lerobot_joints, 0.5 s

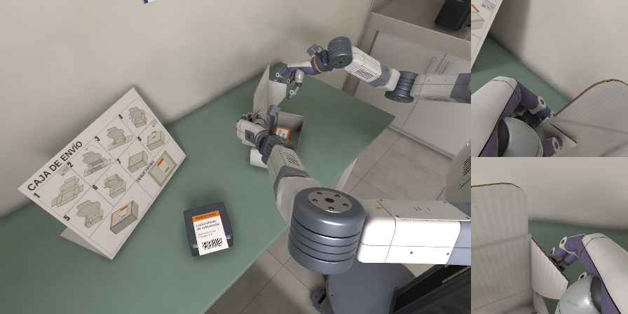R joints 50 31 -37 100 31 -82 76, 664 -150 183, 22 45 -87, 90 -44 0, 54, tips 15 14 124, 24 86 123, 7 79 125, -9 40 62, -22 39 56. L joints 98 37 -122 97 164 22 23, 674 41 192, 26 -92 -31, -94 -31 13, 2, tips 14 -37 123, 21 -52 124, 3 -54 125, -12 -56 120, -27 -62 109. Torso joints 719. Base. Camera 353 644 764, 36 -56 -75, -84 -54 0
{"right_j1.pos": 50.5, "right_j2.pos": 30.9, "right_j3.pos": -37.5, "right_j4.pos": 100.4, "right_j5.pos": 31.5, "right_j6.pos": -81.6, "right_j7.pos": 75.6, "right_grip.pos": 56, "right_thumb_x.pos": 15.3, "right_thumb_y.pos": 13.7, "right_thumb_z.pos": 124.0, "right_index_x.pos": 23.6, "right_index_y.pos": 85.7, "right_index_z.pos": 123.4, "right_middle_x.pos": 6.9, "right_middle_y.pos": 79.1, "right_middle_z.pos": 125.2, "right_ring_x.pos": -9.5, "right_ring_y.pos": 39.8, "right_ring_z.pos": 62.4, "right_little_x.pos": -21.5, "right_little_y.pos": 39.3, "right_little_z.pos": 55.7, "left_j1.pos": 97.7, "left_j2.pos": 37.3, "left_j3.pos": -121.8, "left_j4.pos": 96.7, "left_j5.pos": 164.4, "left_j6.pos": 22.0, "left_j7.pos": 22.7, "left_grip.pos": 2, "left_thumb_x.pos": 14.2, "left_thumb_y.pos": -36.6, "left_thumb_z.pos": 122.9, "left_index_x.pos": 21.2, "left_index_y.pos": -52.2, "left_index_z.pos": 124.4, "left_middle_x.pos": 3.4, "left_middle_y.pos": -54.4, "left_middle_z.pos": 124.7, "left_ring_x.pos": -12.2, "left_ring_y.pos": -56.5, "left_ring_z.pos": 119.8, "left_little_x.pos": -27.4, "left_little_y.pos": -62.3, "left_little_z.pos": 108.6, "t1.pos": 719.4, "forward.pos": 0.0, "left.pos": 0.0, "turn_left.pos": 0.0}

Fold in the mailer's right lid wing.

{"right_j1.pos": 52.1, "right_j2.pos": 34.7, "right_j3.pos": -35.0, "right_j4.pos": 91.4, "right_j5.pos": 57.2, "right_j6.pos": -70.9, "right_j7.pos": 42.3, "right_grip.pos": 52, "right_thumb_x.pos": 15.0, "right_thumb_y.pos": 13.8, "right_thumb_z.pos": 124.2, "right_index_x.pos": 23.5, "right_index_y.pos": 79.1, "right_index_z.pos": 125.6, "right_middle_x.pos": 5.8, "right_middle_y.pos": 79.7, "right_middle_z.pos": 125.2, "right_ring_x.pos": -9.4, "right_ring_y.pos": 39.6, "right_ring_z.pos": 65.3, "right_little_x.pos": -21.5, "right_little_y.pos": 39.2, "right_little_z.pos": 59.1, "left_j1.pos": 97.6, "left_j2.pos": 37.0, "left_j3.pos": -122.0, "left_j4.pos": 96.6, "left_j5.pos": 164.7, "left_j6.pos": 21.9, "left_j7.pos": 22.8, "left_grip.pos": 0, "left_thumb_x.pos": 18.2, "left_thumb_y.pos": -65.6, "left_thumb_z.pos": 109.9, "left_index_x.pos": 19.8, "left_index_y.pos": -34.0, "left_index_z.pos": 115.1, "left_middle_x.pos": 4.8, "left_middle_y.pos": -44.5, "left_middle_z.pos": 120.1, "left_ring_x.pos": -11.5, "left_ring_y.pos": -51.0, "left_ring_z.pos": 117.3, "left_little_x.pos": -27.3, "left_little_y.pos": -62.2, "left_little_z.pos": 108.6, "t1.pos": 719.2, "forward.pos": 0.0, "left.pos": 0.0, "turn_left.pos": 0.0}
